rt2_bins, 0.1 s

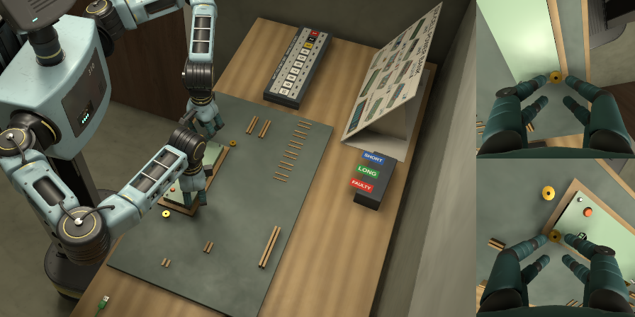R 424 -111 69, 0 0 -100, -43 90 0, 24, tips 18 -20 130, 19 20 131, -19 18 130, -19 -17 130. L 384 113 69, 0 1 -100, -93 37 1, 26, tips 18 22 131, 19 -21 131, -19 -20 130, -19 20 131. Base. Camera 716 -782 1199, -15 58 -80, 97 25 0

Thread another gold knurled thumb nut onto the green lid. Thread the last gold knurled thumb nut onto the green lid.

0 126 128 129 128 128 141 197 128 128 128 128 128 128 128 128 128 128 127 128 134 130 129 128 128 137 196 128 128 128 128 128 128 128 128 128 128 128 128 128 128 128
